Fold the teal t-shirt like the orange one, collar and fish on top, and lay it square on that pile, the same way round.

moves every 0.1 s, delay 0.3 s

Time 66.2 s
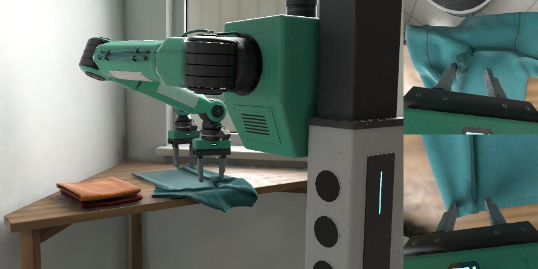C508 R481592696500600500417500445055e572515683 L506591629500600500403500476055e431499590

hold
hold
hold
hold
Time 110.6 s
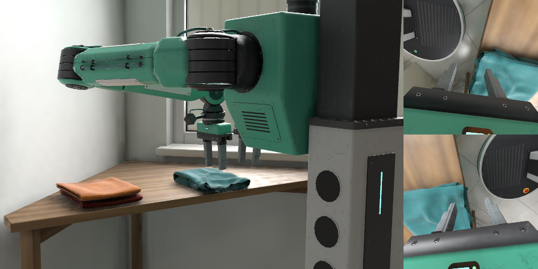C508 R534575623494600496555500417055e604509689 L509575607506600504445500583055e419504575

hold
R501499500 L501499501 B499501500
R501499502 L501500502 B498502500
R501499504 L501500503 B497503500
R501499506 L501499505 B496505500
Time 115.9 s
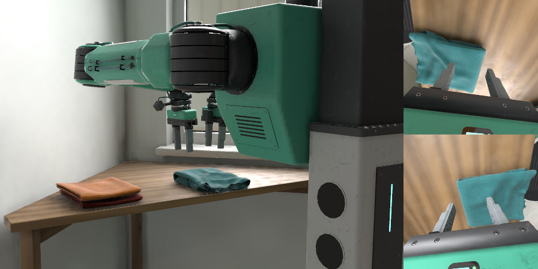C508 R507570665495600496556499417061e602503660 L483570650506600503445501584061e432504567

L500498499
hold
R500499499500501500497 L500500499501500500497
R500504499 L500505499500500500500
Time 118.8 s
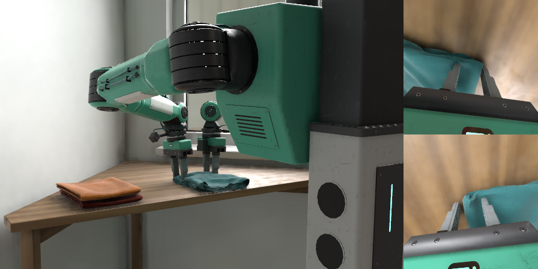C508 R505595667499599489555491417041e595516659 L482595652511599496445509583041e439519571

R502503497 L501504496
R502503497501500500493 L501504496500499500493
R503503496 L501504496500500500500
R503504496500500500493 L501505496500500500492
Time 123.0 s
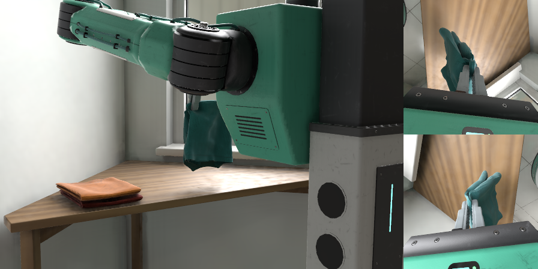C508 R515534646471591530550541424007e619487657 L491534630483591538450459576007e424476555

R477493486508500505500 L477493486508500505500e486495479
R474494485508500505500 L474494485508499505500
R470494485508500505500 L471494484508499505500
R468495484508500505500 L468495483507500505500
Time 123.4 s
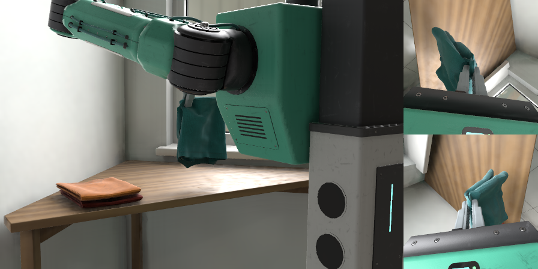C508 R508531641465585540547553429007e611484657 L485531626477585547453448571007e419473547

R466495484508500505500 L466495483508500506500
R464495483508500505500e455495496 L464496483508500506500
R465496484508500505500e457494494 L466497484507500505500
R478497489505500504500 L478498490505500503500
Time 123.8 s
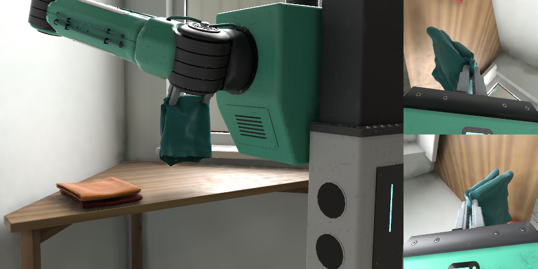C508 R496529635459577549543563436006e595482657 L472529620471577556457437565007e411474534

R493499496
hold
hold
L501499499
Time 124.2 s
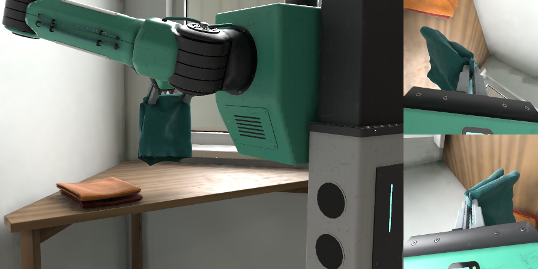C508 R483528630455571555539571441006e583480656 L460528614467570563461429559007e405476524

hold
hold
hold
hold
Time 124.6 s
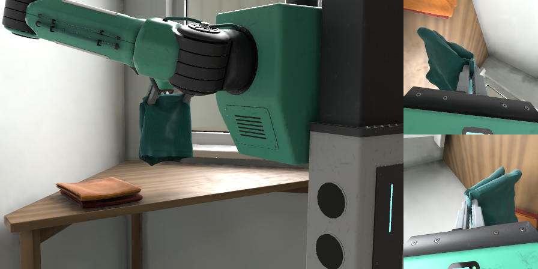C508 R484528630455571555539571441006e583480656 L460528615467570563461429559007e405476524

hold
hold
hold
hold
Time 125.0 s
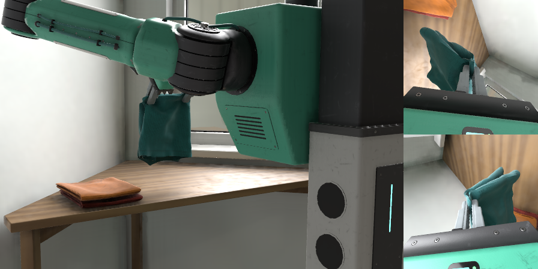C508 R484528630455571555539571441006e583480656 L460528615467570563461429559007e405476524

hold
hold
hold
hold
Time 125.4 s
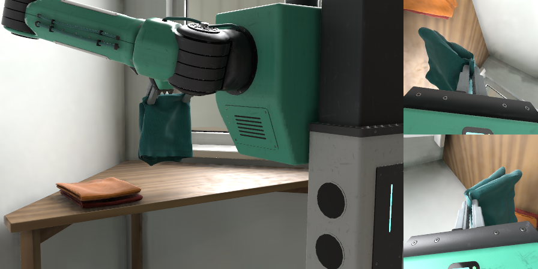C508 R484528630455571555539571441006e583480656 L460528615467570563461429559007e405476524

hold
hold
hold
hold
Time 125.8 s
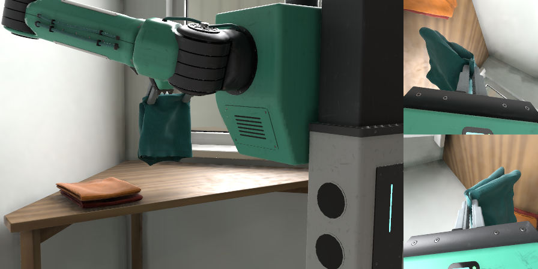C508 R484528630455571555539571441006e583480656 L460528615467570563461429559007e405476524

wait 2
R495499501502500501500 L495499500501500501500
R490500502 L490500502502500501500
R486500502503500501500 L486501503502500502500
R484500503503500502500 L484501503503500502500
R483501504503500503500 L482500503504500502500e495503487
R481501504504500503500 L481500503504500502500e495504487
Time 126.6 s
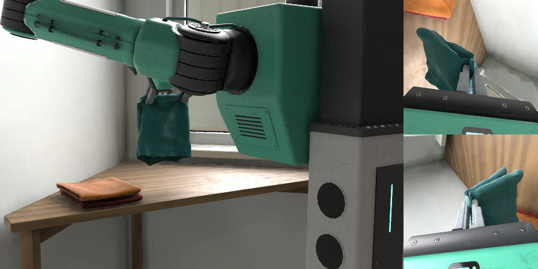C508 R481528631455570556539572442006e580481655 L457528615466569564462428558007e404477522

R480501504504500502500 L480501504504500503500
R479501504504500502500 L478502504504500503500
R478501505504500503500 L477501505504500503500
R477501505505500503500 L477500505504500503500
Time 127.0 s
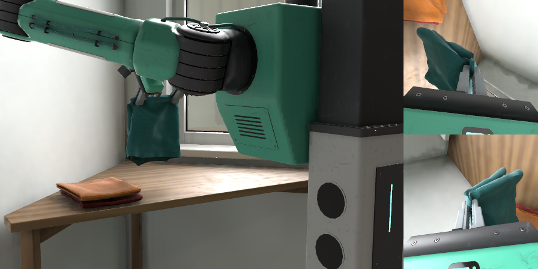C508 R473529633453565559536576446006e573482654 L449529617464565567464424554007e402479516

R476501506505500503500 L476501505504500503500
R476501505505500503500 L476502505504500503500
R476501505504500504500 L475501505505500503500
R476501506504500504500 L476500505505500503500
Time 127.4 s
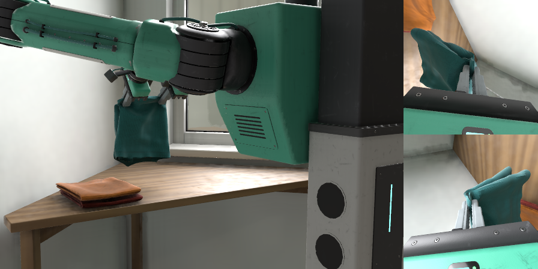C508 R463530635451560563534580450006e566483652 L439530619462560570467420550007e400483510

R477501506505500503500e483503493 L476501504505500503500
R477501505505500503500e482503492 L477501505504500503500
R478500505504500503500e483504492 L477501504504500503500
R479500505504500503500 L479500505504500503500e499504494
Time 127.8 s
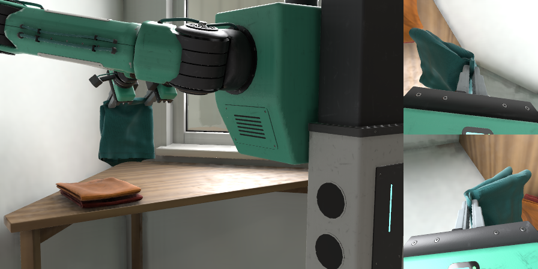C508 R452531637448554566530584454006e558485649 L428531622460554574470416545007e398487504

R480500505504500503500 L480501504504500502500
R482501504504500503500 L481500504504500502500
R483501503504500502500 L482501503503500502500
R484500504503500502500 L484500503503499503500
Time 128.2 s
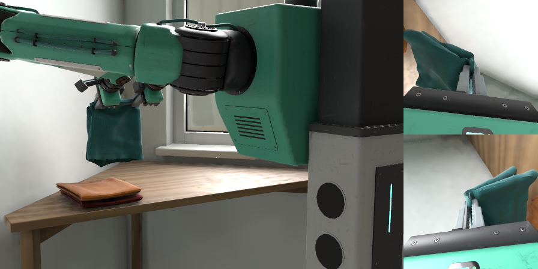C508 R442532640446549569527587459006e551487646 L419532624458548577474413541007e397489501

R486499503503500502500 L486499503503500502500
R490500503503500502500 L489499503503500502500
R495499501 L494499501
hold
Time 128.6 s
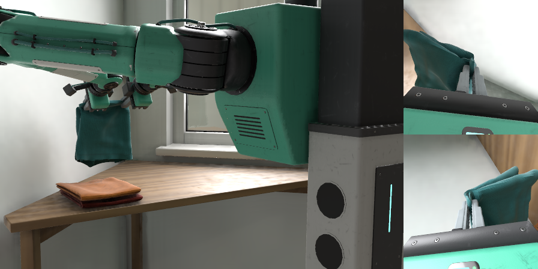C508 R434532641445544571524590463006e546489643 L411533626456544579476410537007e397491498

hold
hold
R501499500
hold
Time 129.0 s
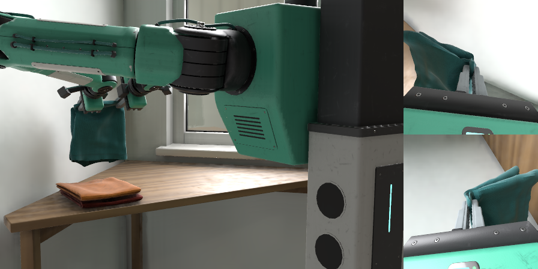C508 R432533642445542572524591465006e545489642 L408533626456542579477409535007e397492498

L502498501
hold
hold
L502498500
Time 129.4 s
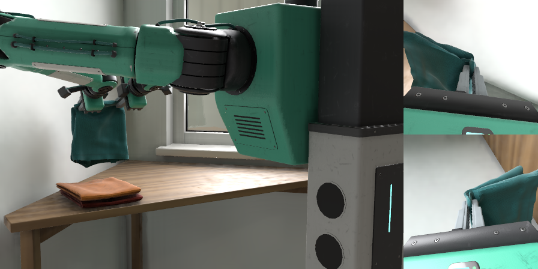C508 R432533642445542572524591465006e545489642 L408533626456542579477409535007e397492498

hold
hold
hold
hold
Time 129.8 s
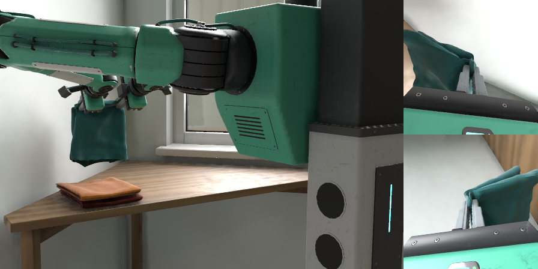C508 R432533642445542572523591465006e545489642 L408533627456542579477409535007e397492498

hold
hold
hold
hold
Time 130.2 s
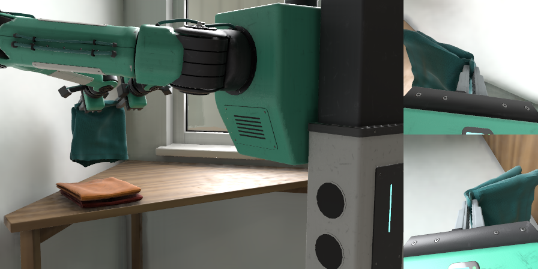C508 R432533642445542572523591465006e545489642 L408533627456542579477409535007e397492498

hold
hold
hold
hold
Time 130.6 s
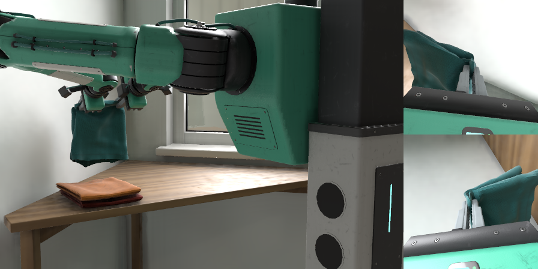C508 R432533642445542572523591465006e545489642 L408533627456542579477409535007e397492498

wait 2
R500503496 L500503496
R498508492501500501500 L498508492501500501500
R497511490 L497511489
R497511489501500501500 L497511489501500501500
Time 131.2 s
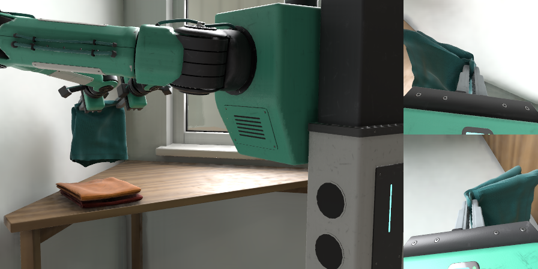C508 R432533642445542572523591465006e544490642 L408533626456542579477409535007e397492498

R498510489502500501500 L498510489502500501500
R499510489 L498509489
R499509489501500501500e491506494 L498510489
R498509488501500501500e492504494 L499509489501500501500
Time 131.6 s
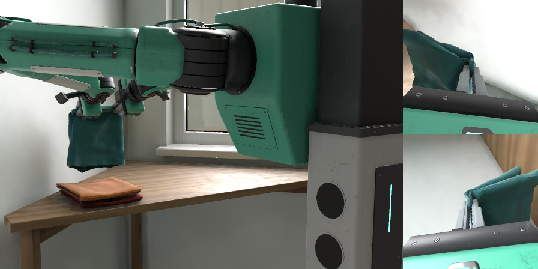C508 R430538638444541572523591466006e541493640 L407538622456541580478409534007e396496493

R498509488 L499510487
R498510486501500501500 L498510486
R498509485 L498509485501500501500
R498509485501500501500 L498509485
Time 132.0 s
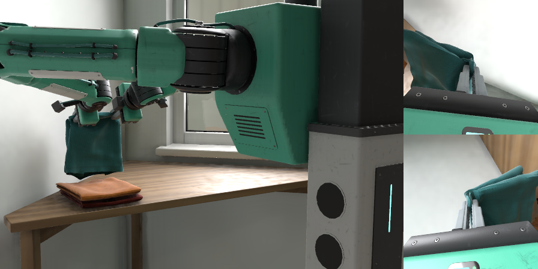C508 R429542633444539573522592467006e538495637 L406542618455539581478408533007e396499488

R499509485 L499508485
R500509485 L500508485e500503487
R501509485501500501500 L502509485501500500500e501502489
R503509485 L502509485
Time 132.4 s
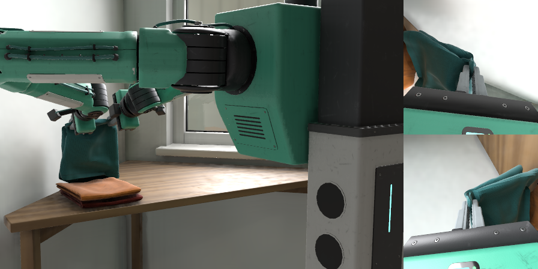C508 R427547627444538573521592468006e534499634 L404547612455538581479408532007e396502482

R505510486 L504510486
R506510486 L506510487
R506510486 L506510487
R506510487e494505494 L506510486
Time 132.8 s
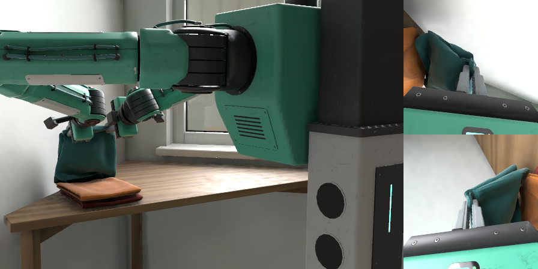C508 R428551621443537573520593469006e531502632 L404551605455538581479407531007e397503477

R506511486 L507510486
R507511486 L507510486
R508512486 L508511486
R508510487 L508510487
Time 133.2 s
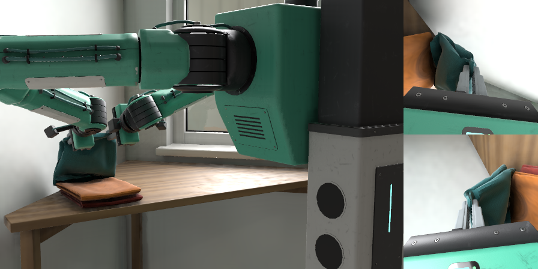C508 R430556615443537573520593469006e529504630 L406556600455538581479407531007e398505473

R505506492 L505506491
R502501497
hold
hold
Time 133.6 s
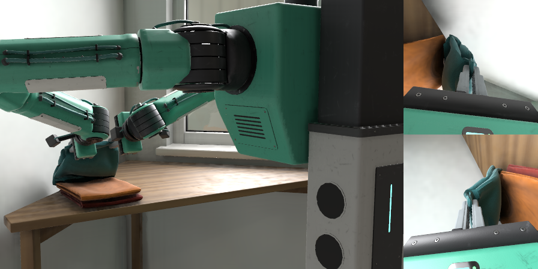C508 R432561609443537573520593468006e528508629 L409561594455538581479407531007e398507470

L502499500
hold
R502499501
R503499501
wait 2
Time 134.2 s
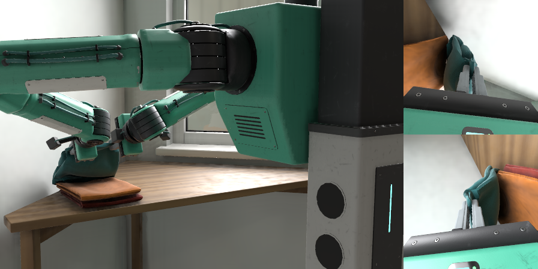C508 R432561609443537573520593468006e528508629 L409561594455538581479407531007e398507470

R501498500
hold
R503498496 L503497496
R507496490 L507496490
R510495485 L510495486
R511495484501500500500 L511496484
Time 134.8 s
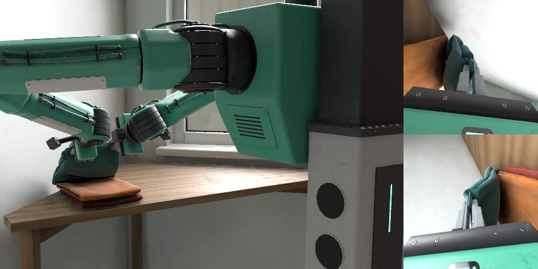C508 R433561609443538573520593468006e528508629 L410561594455538581479407531007e398507469

R511497485e496498496 L510496485
R510498486e496498496 L510497486
R510498487 L510498487
R509499487 L510499487
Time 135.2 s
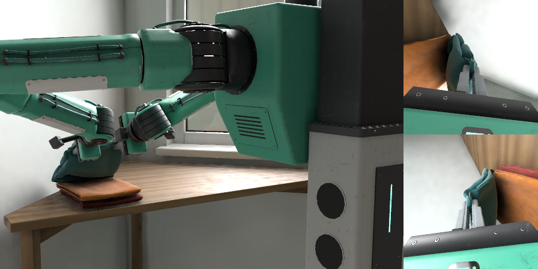C508 R437559603443537573521593469006e527507628 L413560587455538581479407531007e400507464

R509500487 L509500487
R509501487 L509501487
R509503488 L509502488
R509505488 L508505489
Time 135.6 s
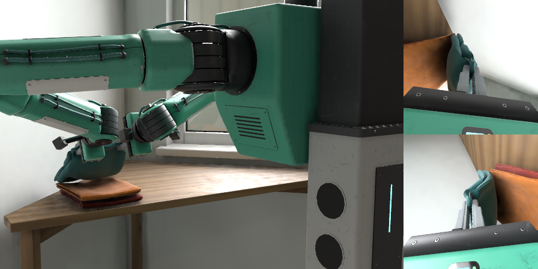C508 R440559598443537573521593469006e526508627 L417560582455538581479407531007e401508460

R508508489 L508508489
R508510489 L508510489
R508512490e496508494 L508511490
R508513490e496508494 L508513490500500501500
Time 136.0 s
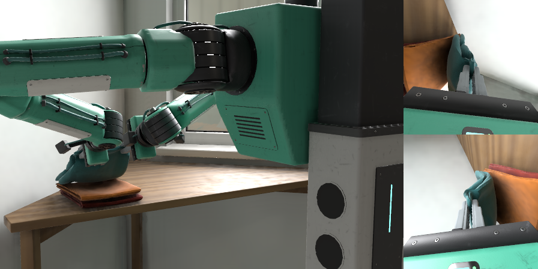C508 R444562593443537573521593469006e525510625 L420562577455538581479407531007e402508457

R506511492e496506494 L506510492
L504504496
L502500499
hold
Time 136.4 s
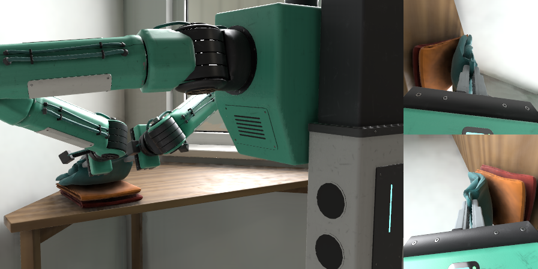C508 R446567589443537573521593469006e523514623 L423567573455537581479407531007e402510456

hold
R502503499500500500500 L501503499
R502507498 L502507498500500500500
R503510497499500500500 L503510497
R503512497 L503511497499500500500e498501506
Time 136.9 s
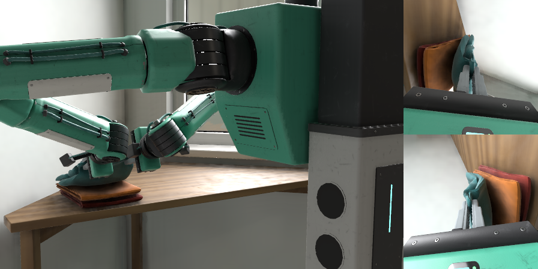C508 R446568589443537573521593469006e523514623 L423568573455537581479407531007e402510456

R503513497 L503513497499500499500
R503514497500500499500 L503513497
R503514497499500499500 L503514496
R504513497 L503513497499500500500
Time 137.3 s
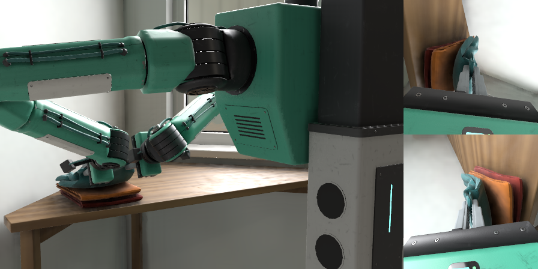C508 R447573588444538573521592468006e523517622 L423573572455539581479408532007e402511458

R503511497499500500500 L503511498
R502508498 L503508498
R502505499 L502505498
hold
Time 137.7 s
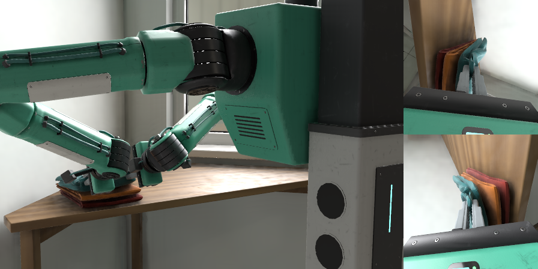C508 R448579586444540573522592467006e523521621 L424579571456540580478408533007e401513460

R501499500 L501499500
hold
hold
R500497501500500500507 L500497501499500500506
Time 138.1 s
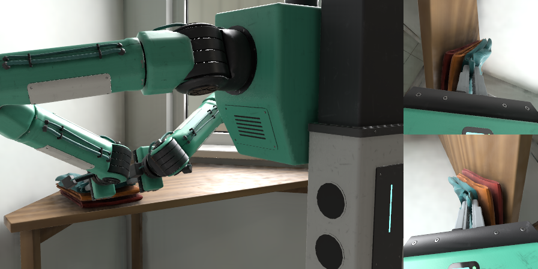C508 R448581586444541572522591466006e523522620 L425581570456540580478408533007e401514460

R500495502500500500520 L499495502499500500520
R500494503 L499494503
R500494502500500500514 L500494502501500500513
R500494501 L501494501
R501495499 L501495499500500500500
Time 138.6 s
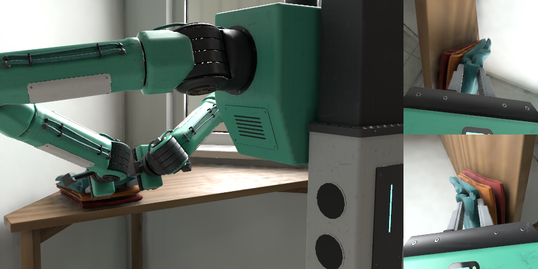C508 R448579587444541572523591466026e524521621 L424579571456541580478409534027e401513460

R502496498499500499500 L502496498498500499500
R503497497497500498500 L504497497497500498500
R505497495496500498500e501497502 L505496495496500497500
R506497492496500498500 L506497492496500497500
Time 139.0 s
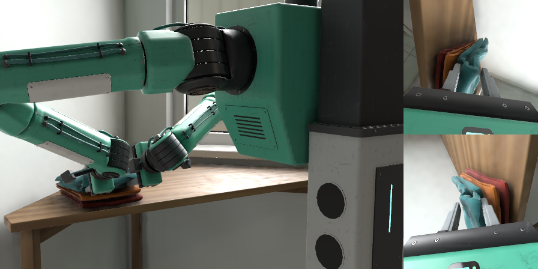C508 R448578587444542572523591465040e524521621 L424578571456542580477409535040e402512459

R508497489496500498500 L508497489496500498500
R509498487496500497500 L510498488496500498500
R511498485496500497500 L510498486496500497500
R511498483496500498500 L511498485496500497500
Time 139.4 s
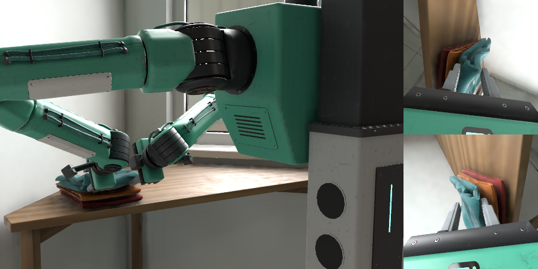C508 R450577584446547569526588460040e524520622 L426577568458548577474412540040e403511456

R513498482496500498500 L509498487
R513499482496500498500
R508499488
R503499496499500499500
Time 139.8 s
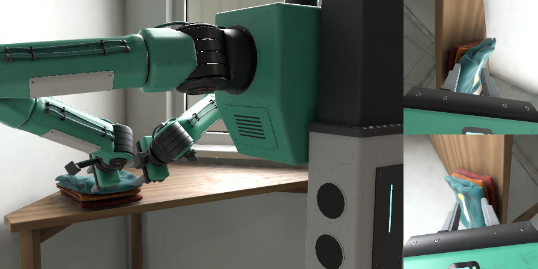C508 R454576577448554566530584455040e524522621 L430576562459553575470415544040e404509451

hold
hold
R503497499496501498504e502497504 L497502496493500496500
R504495499491501496508 L493504492487499492503
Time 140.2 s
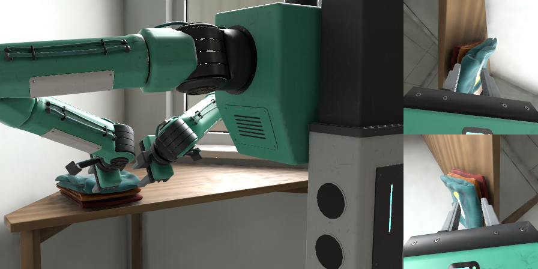C508 R456576574449556565531583453040e523523620 L430577562459553575470415544040e404509451

R505493499489501494500 L492503491485499491500
R505493500489502494504 L494502491486499490505
R505492500489502494500 L496498493486499490500
R505491500489502494504 L499493493485499489506
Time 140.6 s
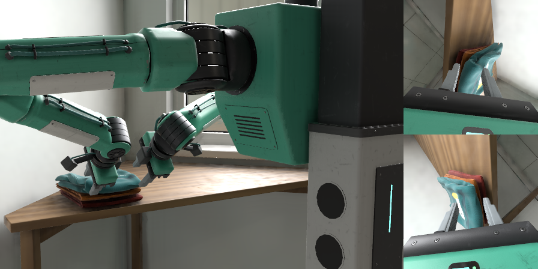C508 R457575574453565560535576445048e525523623 L427578559464567565463426556043e406507448

R506490500489502495500 L501487494485499489500
R506490500489501495504 L502482494485499489506
R506490500489501494500 L503479494485499489500
R505489500489502494506e506498507 L504479495485498489506
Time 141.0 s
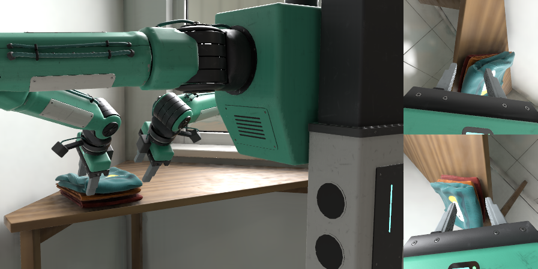C508 R459571574461578549539563433056e529524626 L426576557475583549452445569054e406504447

R505488502491503495500e504490507 L503480496489493491500e494490513
R505486504493503496506e503482508 L502481498493488493506
R505485506494503496500e504485508 L501481499495486495500
R504485508494504496506e505484509 L501482500495486496507
